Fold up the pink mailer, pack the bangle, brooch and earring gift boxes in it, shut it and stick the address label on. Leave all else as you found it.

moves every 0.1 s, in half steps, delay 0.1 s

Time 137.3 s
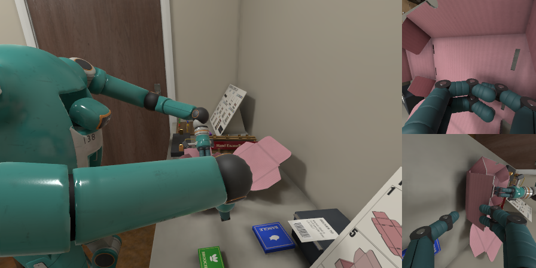C519 R510580360500567575481427565036t500473645i512526646m488526646e446525282 L504598421508580441490559580000t500526626i512521598m488521594e441544501

hold
hold
hold
hold
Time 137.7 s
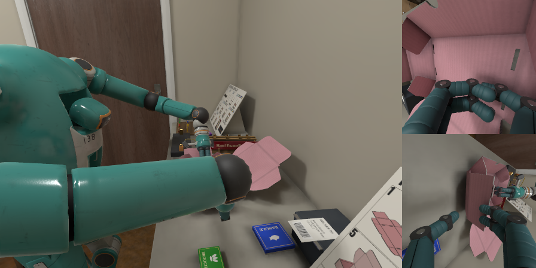C519 R510580360501567575481427565036t500473645i512526646m488526646e446525282 L504598421508580441490559580000t500526626i512521598m488521594e441544501

R504502500
hold
hold
hold
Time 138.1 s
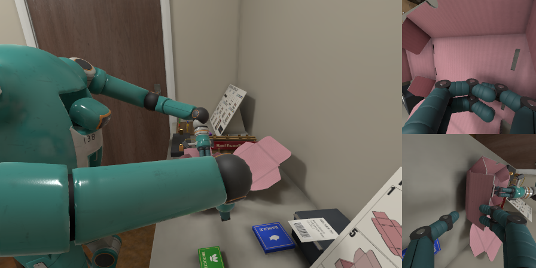C519 R511580360501567575481427566036t500473645i512526646m488526646e446525282 L504598421508580441490559580000t500526626i512521598m488521594e441544501

R504516508502498500500
R503532516506498500500
R501548524508498502500
R500552532508498502500
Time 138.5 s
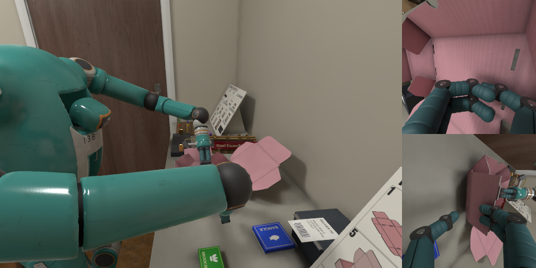C519 R510584362499565576481425563036t500473645i512526646m488526646e447528284 L504598421508580441490559580000t500526626i512521598m488521594e441544500

R500538544506500500500e511524523
R498516552504500500500
R498490550
R496478544
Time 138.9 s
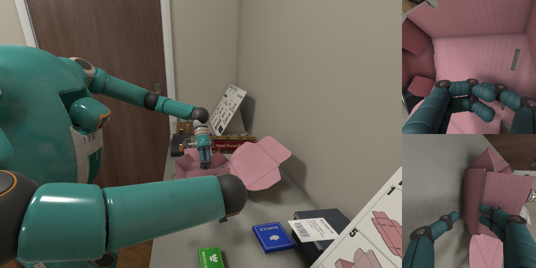C519 R510590372498561579480422560036t500473645i512526646m488526646e449534289 L504598421508580441490559580000t500526626i512521598m488521594e441544500

R498476538496502500500
R498482532490502500500i500501501
R498490534482502499500
R498494538476504497500
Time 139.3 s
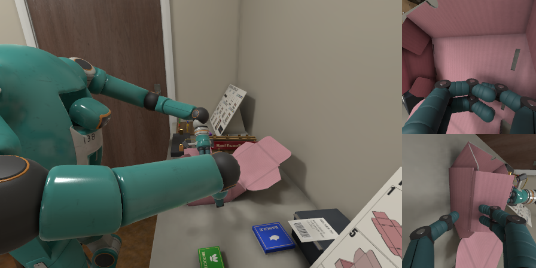C519 R509585380499565576481425564036t500473645i512525646m488526646e452531290 L504598421508580441490559580000t500526626i512521598m488521594e441544500

R498500540470504497500e535448528
R498504538466504496500
R498506538462506496500
R498512536462506496500
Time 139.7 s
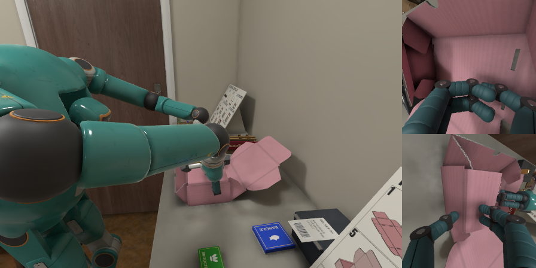C519 R508585388503581559481442580036t500473645i512525647m488526646e459521296 L504598421508580441490559580000t500526626i512521598m488521594e441544500

R500514532464506496500
R501518530468506496500
R501518528472504495500i500501500
R501518526476504497500
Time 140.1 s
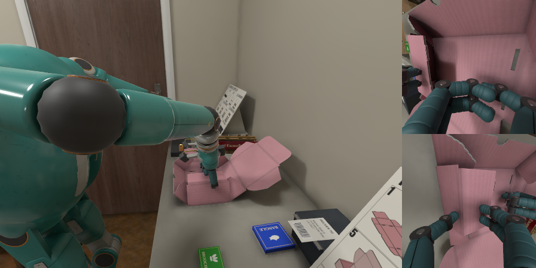C519 R507588394508593537483465592036t500473645i512526647m488526646e466513309 L504598421508580441490559580000t500526626i512521598m488521594e441544500

R501520524478504499500t500500501
R501520520482502499500
R499516516t500502500i500498500m500499500
R502512508t500506499i500495499m500496499
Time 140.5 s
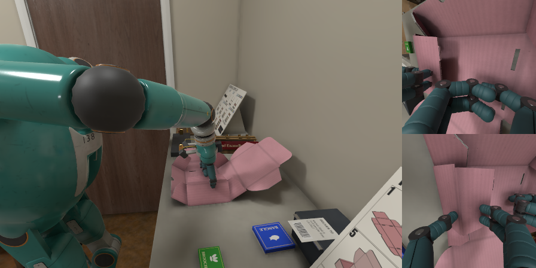C519 R507590397511597522484480597039t500471645i512527647m488526646e470511320 L504598421508580441490559580000t500526626i512521598m488521594e441544500

R502500496508498502500
R503482484514498503500
R506460468520498503500e481484437
R508442450524496503500t500505499i500497499m500498500e472478425
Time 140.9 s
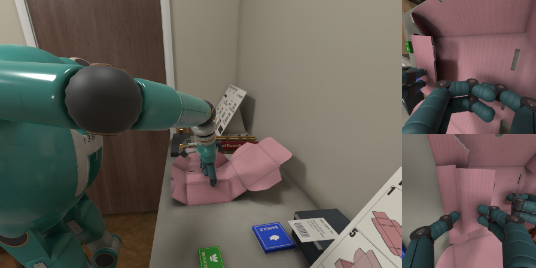C519 R507587395510596527484475595031t500475645i512523646m488523645e470510317 L504598421508580441490559580000t500525626i512521598m488521594e441544500

R509440442522496503500t500504499i500499500e466480422
R509442444518496503500t500496501i500505501m500504501
R506438458i500505501
R505432474500500502500
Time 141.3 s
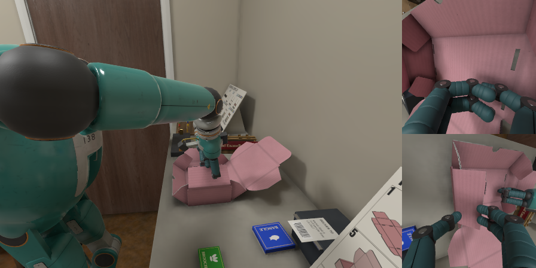C519 R508573383508591540482462591029t500476644i512523646m488523646e463506301 L504598421508580441490559580000t500526626i512521598m488521594e441544501

R504442490492502502500
R504460502490502500500
R504482504492502500500
R502496502
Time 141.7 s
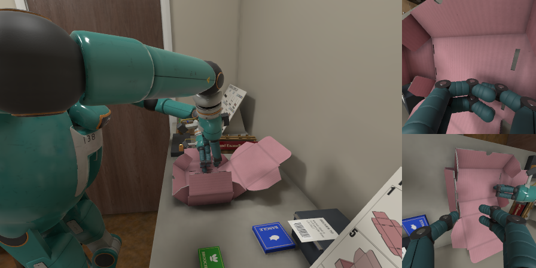C519 R509561382509593536483466592036t500473645i512526646m488526646e462499299 L504598421508580441490560580000t500526626i512521598m488521594e441544500

hold
hold
R501506522494500504500
R498512546488500507500e527494555
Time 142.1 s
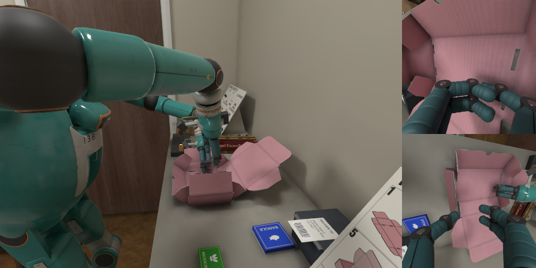C519 R509561382509593535483467593036t500473645i512526646m488526646e462498300 L504598421508580441490559580000t500526626i512521598m488521594e441544500

R495524570483502511500e538496584
R492536578479502513500e539504600
R493562558483500511500e530524584
R501582530490500506500 L498518498
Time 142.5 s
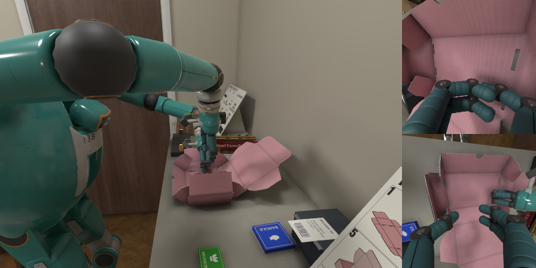C519 R506567397501597522486478597036t500473645i512526646m488526646e469498317 L504598421508580441490560580000t500526626i512521598m488521594e441544500

R502596510494502504500 L498498498500502502500
R502596506496500502500 L496474500504502504500
R502594504498500502500 L494442508508500508500
R500590504e499546522 L489422518511500515500
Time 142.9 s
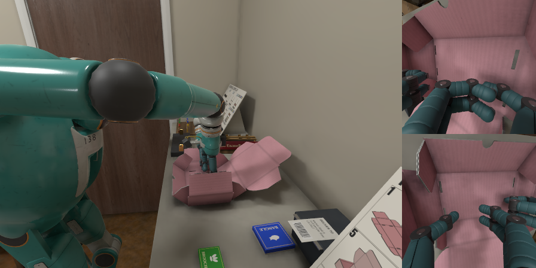C519 R507588399498598518487482598036t500473645i512526646m488526646e472509325 L504594421506582444489557582000t500530629i512521598m488521594e442543501

R498578500498500500500 L485440527509502526500
R500554500 L484466533506502534500
R500530500 L482482533502502536500
L482486533500502536500
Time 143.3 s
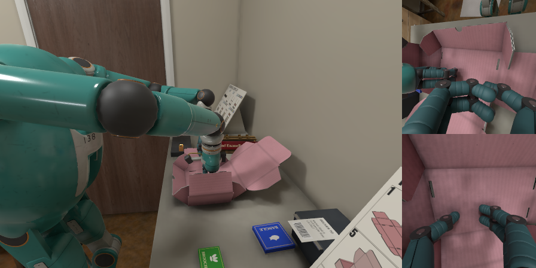C519 R507600399498599516487484598034t500475644i512526646m488526646e472516329 L500582427489585449480548585000t500531629i512521598m488521594e446533501

R498520500t500497502 L478500531500502538500
L477508527500502536500
Rt500496503 L477518517499500528500
Rt500495503 L482518509499500518500
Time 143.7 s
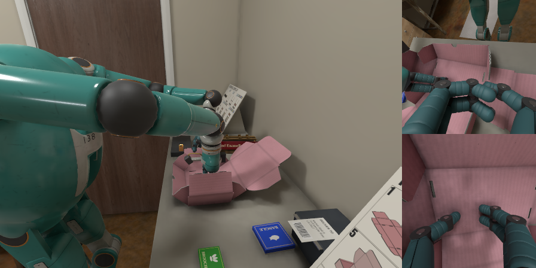C519 R507600399498599515487484598033t500476644i512526646m488526646e472516330 L494582433467579449468542585000t500531629i512521598m488521594e448533498

Rt500494503 L492512506500500510500
Rt500493503 L500504502
Rt500493503
Rt500492504
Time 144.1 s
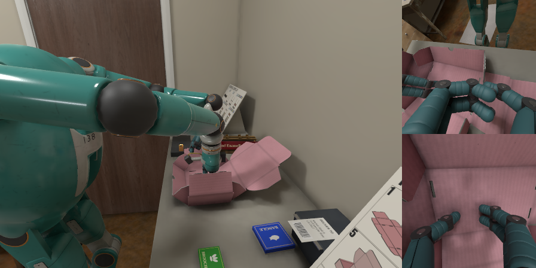C519 R507600399498599515487485598033t500476644i512526646m488526646e472516330 L492584434462576448466540585000t500531629i512521598m488521594e448534497

hold
Rt500492504
Rt500491503
Rt500491503
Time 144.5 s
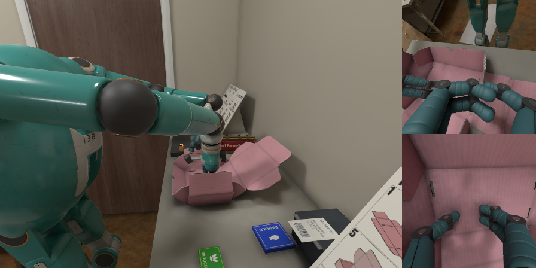C519 R507599399499599515487485598034t500475645i512526646m488526646e472516330 L492584434462577448466540585000t500531629i512521598m488521594e448534497

hold
Rt500491503
Rt500490503
hold
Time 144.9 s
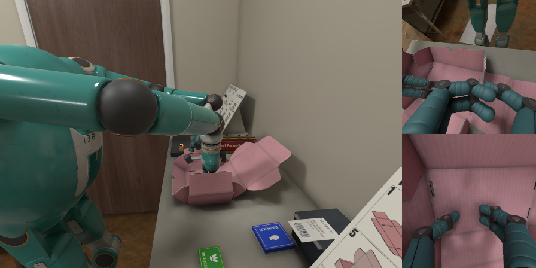C519 R507599399499599515487485598034t500474645i512526646m488526646e472516330 L492584434462577448466540585000t500531629i512521598m488521594e448534497

L500506498
L492516496
Rt500490502 L484524495
Rt500489502 L482526495e489508512
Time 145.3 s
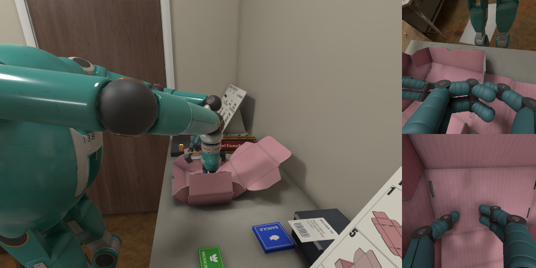C519 R507599399499599515487485598035t500474646i512526646m488526646e472516330 L491586433462577448466540585000t500531629i512521598m488521594e447535497

L488516489
L503504480
L510498468
L510498464
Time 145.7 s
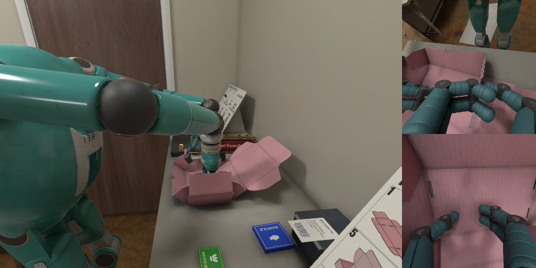C519 R507599400499599515487485598036t500473645i512526646m488526646e472516330 L489588430462577448466540585000t500531629i512521598m488521594e446537498

L506502462
L502506464
L498510464498498500500
L492512468494498500500
